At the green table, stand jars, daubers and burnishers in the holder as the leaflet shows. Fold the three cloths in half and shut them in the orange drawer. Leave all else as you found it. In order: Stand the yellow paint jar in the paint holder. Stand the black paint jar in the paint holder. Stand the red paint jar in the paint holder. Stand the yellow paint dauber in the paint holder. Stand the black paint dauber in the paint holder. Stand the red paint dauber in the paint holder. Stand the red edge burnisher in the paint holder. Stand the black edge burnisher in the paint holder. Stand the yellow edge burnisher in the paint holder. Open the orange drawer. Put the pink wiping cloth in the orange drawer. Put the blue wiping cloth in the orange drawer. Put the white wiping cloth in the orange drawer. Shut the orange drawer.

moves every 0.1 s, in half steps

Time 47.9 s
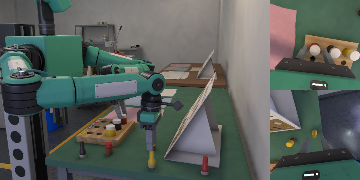C512 R512593449500600500473500404040e427536409 L485596540525597493472500404057e513553625

L513452513502498501500e509466512
L529460525501498503500
L546470537500500504503
L562484552501500505500
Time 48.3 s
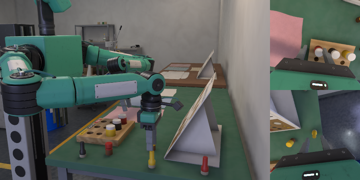C512 R512593448500600500473501404040e427536409 L493588545523597493473499404057e514547632

L579494562503500507500
L585498565503500507500
L587498569503500507497
L587500569501500505500
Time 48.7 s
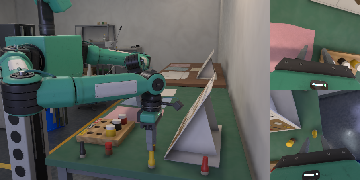C512 R512593449500600500473500404040e427536409 L511588559518598495473500404054e510544651

L587500569501500505500
L586500566503500507500e478482557
L586500566503500507497
L588500567501500505507
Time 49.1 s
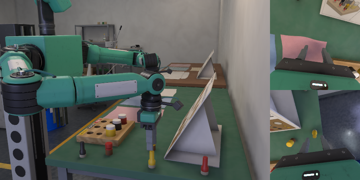C512 R512593449500600500473500404040e427536409 L529588573513599496473500404051e504541664

L587500564501500505500
L584500558503500507500
R500500500 L584502546503500507500
R500504500 L582506531501500505500
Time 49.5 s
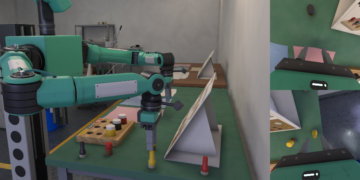C512 R513594449500600500473500404040e427536409 L548589585507600498472500404051e502540669

R499508502 L579510517502500504500
R499514502 L575512503502500504500e522498460
R501522503 L573514495502498504500
R499526502 L573514491502498504500
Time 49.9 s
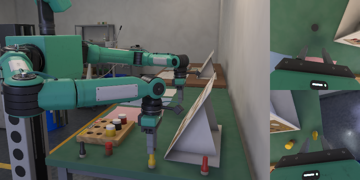C512 R513597449500600500473500404040e428537410 L562592586504600498473499404051e506540662

R499528502 L572514492502500504500
R497526501 L565512493501500503500
R497522501 L555510494501500503500
R497514501498500499500 L538506495
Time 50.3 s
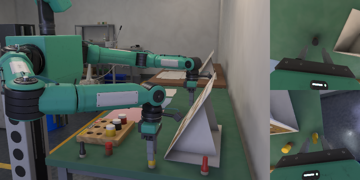C512 R513603449500600500473500404040e428540410 L576595585500600499473499404051e510541651

R499510502 L524502496
L510500499501500498500
hold
hold
hold
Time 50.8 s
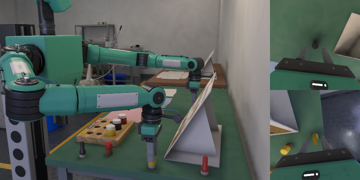C512 R513604449501600500473500404040e428540410 L579596585500600500473500404051e511541647

R497498501500500500496
hold
R497498501500500500496
R499498502500500500496
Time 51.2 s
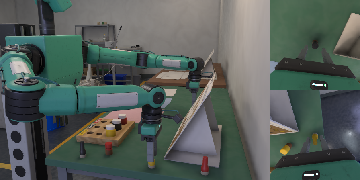C512 R513604449500600500473500404035e428540410 L579596585500600500473500404051e511541647

R499498502500500500496
R500498500500500500496
R498498499500500500496
R497498501500500500496
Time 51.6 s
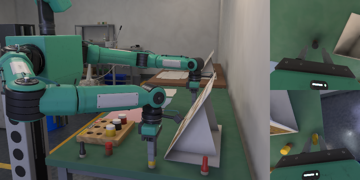C512 R513604449500600500473500404027e428540410 L579596585500600500473500404051e511541648

R497498501500500500496
R497498501500500500496
R497498501500500500496
R499498502500500500496
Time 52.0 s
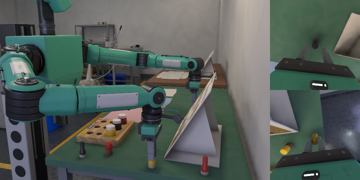C512 R513604449500600500473500404019e428540410 L579596585500600500473500404051e511541648

R499498502500500500496
R499498502500500500496
hold
R497498501500500500496
R497498501500500500505
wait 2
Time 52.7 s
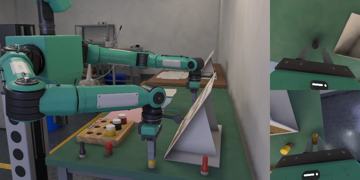C512 R513604449500600500473500404015e428540410 L579596585500600500473500404051e511541648

R500490500
R499480502
R497466501
R493456503
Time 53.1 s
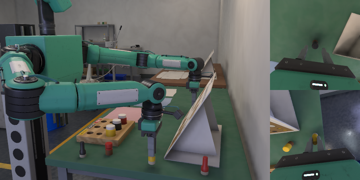C512 R513599449500600500473500404015e428539410 L579596585500600500473500404051e511541648

R487448511
R476448521
R460454535
R446460547
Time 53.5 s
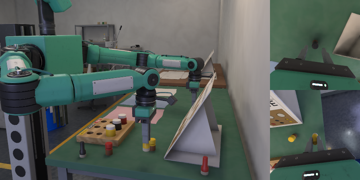C512 R507590454500600500472500404015e426535408 L579596585500600500473500404051e511541648

R433468557e481484489
R427472563 Le504494493
R426478568
R427480571
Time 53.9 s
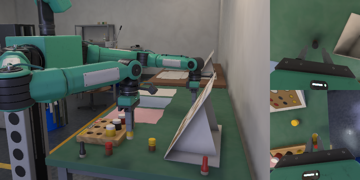C512 R492584468500600499473500404015e422532406 L579596585500600500473500404051e511540648

R428486573
R433490576 L500498500
R435496580
R437500581
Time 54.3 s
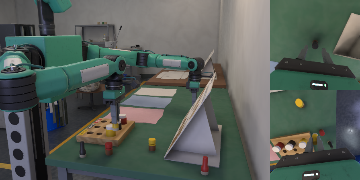C512 R478583483500600499473499404015e423533407 L580596585500600500473500404051e511540647

R436500583
R437502581
R439504578 L497498501
R443508571
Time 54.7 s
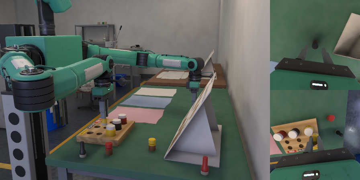C512 R465584500500600499473499404015e432535412 L580596585500600500473500404051e511540647

R454518557
R468528541e528518519
R481536524e515518514
R491540511
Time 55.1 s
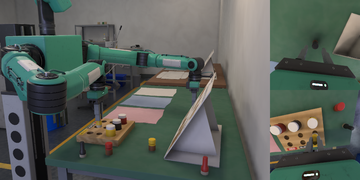C512 R459590507500600499473499404015e439538417 L580596585500600500473500404051e511539647

R495534504
R497526501
R498516499
R498510499
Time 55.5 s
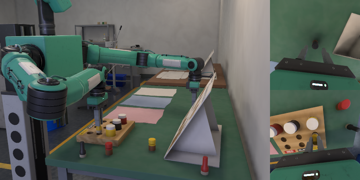C512 R459595507500600500473500404015e439542417 L580596585500600500473500404051e511540647

hold
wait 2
R498500499
hold
R500504500
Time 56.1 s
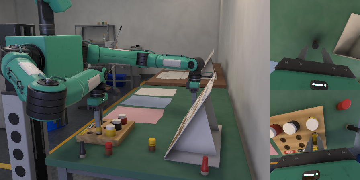C512 R459596507500600500473500404015e438542417 L580596585500600500473500404051e511540647

R500506500
R497506501
R497504501
R497504501
